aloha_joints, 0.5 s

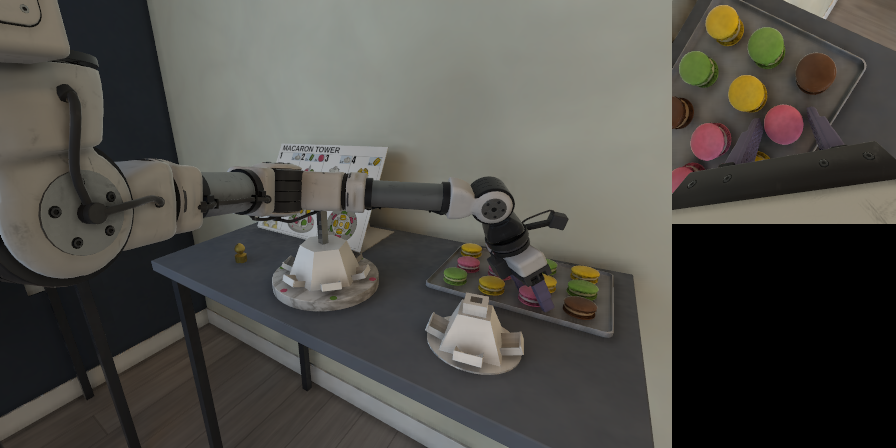R joints -8 80 93 84 110 58 -19, 768 -423 872, 25 -43 -87, -88 -48 -2, 62. Torso joints 682. Base. Camera 104 -311 1225, 87 38 -32, 39 -92 -5
[-0.136, 1.389, 1.619, 1.466, 1.924, 1.013, -0.325, 0.56, 0.682, 0.000, 0.000, 0.000]

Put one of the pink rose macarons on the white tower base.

[-0.136, 1.387, 1.621, 1.464, 1.926, 1.010, -0.324, 0.40, 0.682, 0.000, 0.000, 0.000]
